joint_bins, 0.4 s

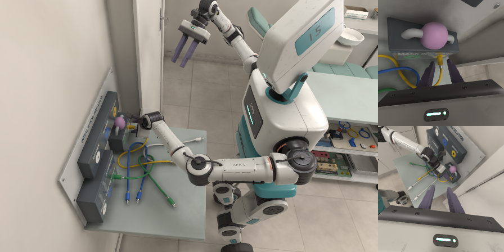R joints 84 79 -40 115 -67 91 -3, 413 -286 374, 44 46 -77, 72 -69 0, 39. L joints 77 -2 -89 59 -109 44 66, 610 -177 67, 38 -53 -76, -10 -84 54, 40. Torso joints 362. Base. Camera 481 648 996, -11 -66 -74, -99 6 10

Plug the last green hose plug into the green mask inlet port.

115 114 122 138 126 115 117 79 145 172 130 197 123 146 143 80 128 128 128 128
